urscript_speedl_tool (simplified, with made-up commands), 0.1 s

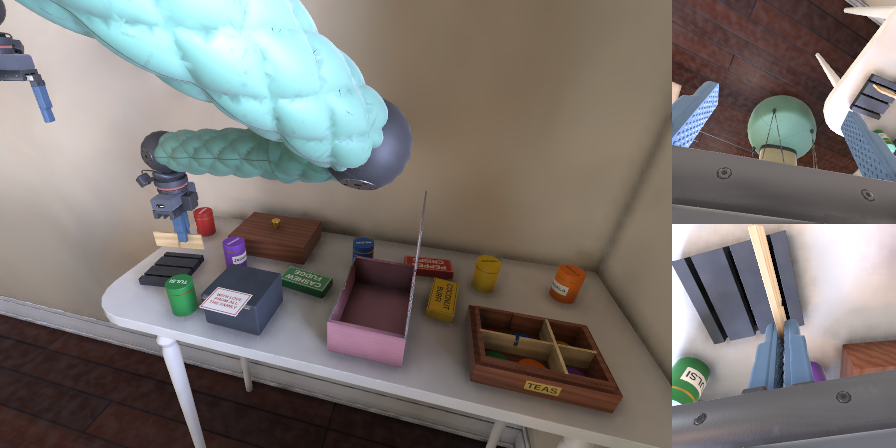R -362 423 714, 1 100 0, 13 -1 99, 4. L -686 155 764, 0 100 0, 100 0 1, 110. Base. Camera 505, 1 47 88, 100 -1 0

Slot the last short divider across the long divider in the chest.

right: speedl(in_tool([-0.149, -0.043, -0.181, 0.00, 0.04, 0.31]), a=5)
right: rq_move(255)
left: speedl(in_tool([0.000, 0.000, 0.000, 0.00, 0.00, 0.00]), a=5)
left: rq_move(0)
set_base([0.000, 0.000, 0.00])
